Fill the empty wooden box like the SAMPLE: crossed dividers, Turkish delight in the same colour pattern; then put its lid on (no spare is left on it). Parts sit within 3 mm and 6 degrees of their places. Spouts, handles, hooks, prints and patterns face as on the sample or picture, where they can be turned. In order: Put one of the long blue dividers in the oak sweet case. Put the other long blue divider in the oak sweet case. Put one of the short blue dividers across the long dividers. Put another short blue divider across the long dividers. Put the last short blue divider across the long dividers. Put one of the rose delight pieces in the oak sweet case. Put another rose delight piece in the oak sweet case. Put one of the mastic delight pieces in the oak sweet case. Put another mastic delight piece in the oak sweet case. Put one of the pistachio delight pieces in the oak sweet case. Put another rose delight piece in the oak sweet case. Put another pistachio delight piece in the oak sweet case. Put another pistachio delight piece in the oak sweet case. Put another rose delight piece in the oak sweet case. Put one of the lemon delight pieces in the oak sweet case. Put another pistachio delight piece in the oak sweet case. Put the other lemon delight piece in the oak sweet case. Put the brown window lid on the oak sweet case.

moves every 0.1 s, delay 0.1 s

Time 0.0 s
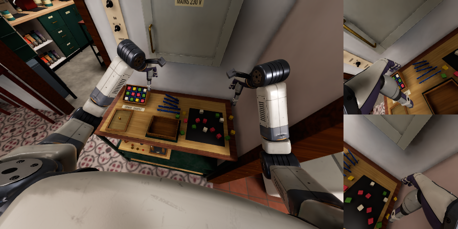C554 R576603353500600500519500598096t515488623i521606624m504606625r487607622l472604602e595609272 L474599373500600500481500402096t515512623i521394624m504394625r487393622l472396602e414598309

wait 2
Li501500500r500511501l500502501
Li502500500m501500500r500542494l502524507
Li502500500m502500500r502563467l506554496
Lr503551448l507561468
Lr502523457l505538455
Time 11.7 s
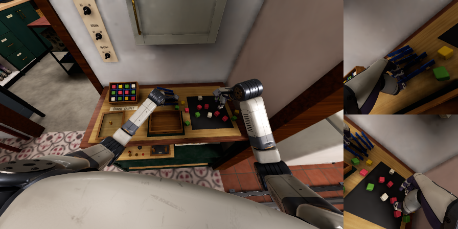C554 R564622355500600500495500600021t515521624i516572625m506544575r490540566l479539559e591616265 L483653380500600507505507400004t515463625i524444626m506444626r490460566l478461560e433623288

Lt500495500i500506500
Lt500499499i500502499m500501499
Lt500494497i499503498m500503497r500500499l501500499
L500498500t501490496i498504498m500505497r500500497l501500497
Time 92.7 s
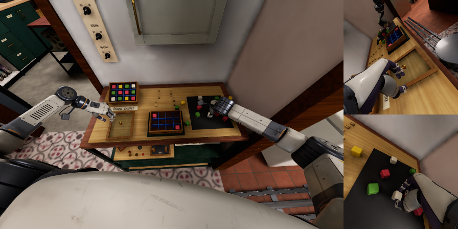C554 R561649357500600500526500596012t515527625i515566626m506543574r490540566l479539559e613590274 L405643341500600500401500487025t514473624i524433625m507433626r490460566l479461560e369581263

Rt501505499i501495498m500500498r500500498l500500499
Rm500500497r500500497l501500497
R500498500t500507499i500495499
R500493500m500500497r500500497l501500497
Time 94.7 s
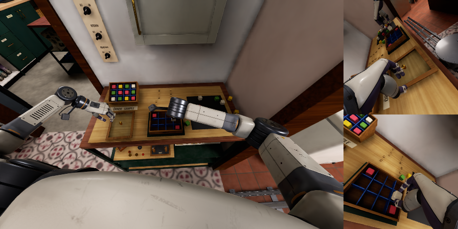C554 R497634339500600497504503600011t515528625i515565626m506544568r490542560l479540554e574593295 L405643341500600500401500487025t514473624i524433625m507433626r490460566l479461560e369581263

R445507484499495500500e454505505
R451511487500495501500e459506501
R466519490500496501500e472508497
R483525495e486509495
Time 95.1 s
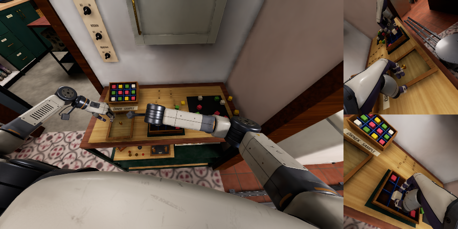C554 R476637333500600496496504600011t515528625i515565626m506544568r490542560l479540554e559596296 L405643341500600500401500487025t514473624i524433625m507433626r490460566l479461560e369581263

R496525499
R501519500
R501511500t500503499i500497499
Rt501500500i500499500
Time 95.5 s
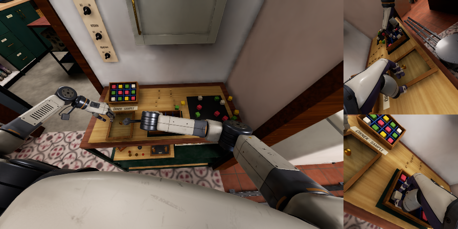C554 R474646332500600496495504600011t515528625i515565626m506544568r490542560l479540554e557599294 L405643341500600500401500487025t514473624i524433625m507433626r490460566l479461560e368581263

R500501500t500498500i500502500
Rt500496500i500505500
Rt500495500
hold
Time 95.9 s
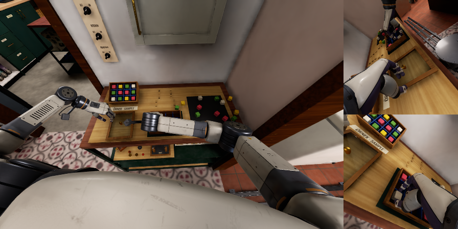C554 R474647333500600496495504600015t515527624i515569626m506544568r490542560l479540554e558599294 L405643341500600500401500487025t514473624i524433625m507433626r490460566l479461560e369581263

hold
Rt500496500
Rt500495501
hold
Rt500494501
hold
Rt500494501
R500500499499500500500t500493501
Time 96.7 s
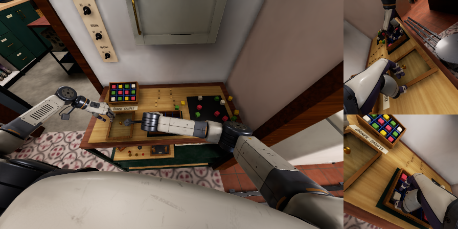C554 R474647333500600496496504600017t515525624i515570626m506544568r490542560l479540554e558599294 L405643341500600500401500487025t514473624i524433625m507433626r490460566l479461560e369581263

R499498500496499499500
R498496500493499499500t500493500
R497494500491499499500t500493500
R496495499490499500500t500493500
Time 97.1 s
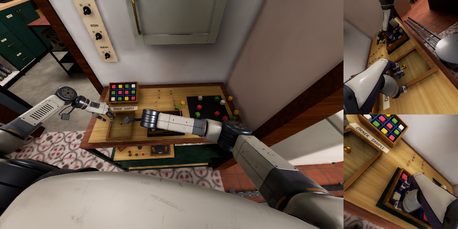C554 R473645333501599488495512599019t515522624i515570626m506544568r490542560l479540554e556598295 L405643341500600500401500487025t514473624i524433625m507433626r490460566l479461560e369581263

R497497498490500500500e495493505
R499499495491500500500t500497501i500501500
R501499494494500500500t500504500i500500499m500500502r500500502l500500502e500492505
R501500493497500500500t500506500i500499500m500501503r500498503l500499504e502492505
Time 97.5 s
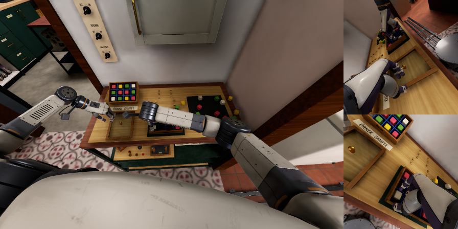C554 R473644331501597477494523597024t515518625i515571626m506544568r490541561l479540555e555595296 L405643341500600500401500487025t514473624i524433625m507433626r490460566l479461560e369581263

R500500495m500501504r500499504
R500500496t500503500m500500502r500499503
Rm500500502
Rm500500502r500500501
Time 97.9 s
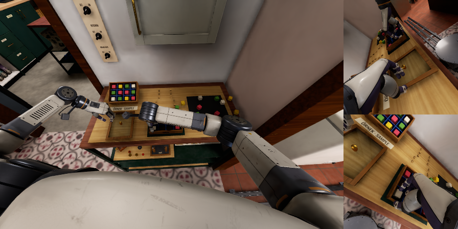C554 R473644329501597476495524597019t515523625i515570626m506544571r490540565l478539558e556594297 L405643341500600500401500487025t514473624i524433625m507433626r490460566l479461560e369581263

R500498501m500500502
R500496501l500500501
R500492500503500500500m500500501r500500501
R500491499506500500500m500500501
